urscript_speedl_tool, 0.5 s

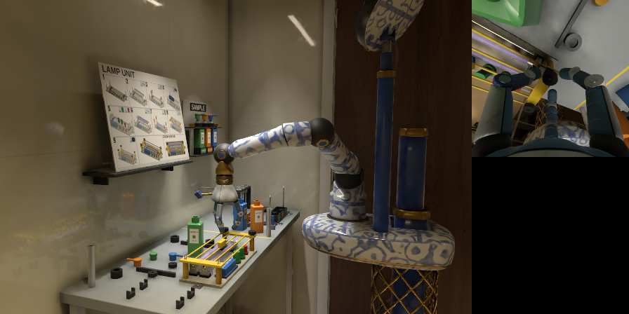R -37 348 1263, 1 100 -1, 35 0 94, 39, tips 0 -25 147, 21 13 147, -26 19 148. Base. Camera 430, 0 8 100, 100 0 0

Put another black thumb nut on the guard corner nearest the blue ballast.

speedl(in_tool([-0.005, -0.001, -0.051, 0.00, 0.00, -0.63]), a=5)
rq_move(193)
set_thumb([0.000, 0.000, 0.000])
set_index([0.000, 0.000, 0.000])
set_middle([0.007, -0.015, -0.004])
set_base([0.000, 0.000, 0.000])
